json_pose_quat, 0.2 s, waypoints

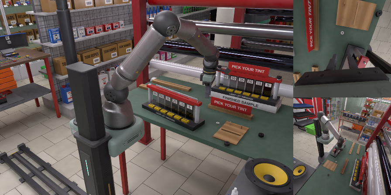R 450 -266 161, -1 1 -100, -97 -25 0, 33. Base. Camera -654 -767 715, 69 58 -43, 63 -78 -4
{"arm": {"position": [0.450, -0.266, 0.161], "rotation": [0.001, -0.791, 0.612, 0.004], "gripper": 0.033}, "base": [0.000, 0.000, 0.000]}

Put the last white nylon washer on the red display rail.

{"arm": {"position": [0.453, -0.302, 0.121], "rotation": [0.001, -0.778, 0.629, 0.004]}, "base": [0.000, 0.001, -0.001]}
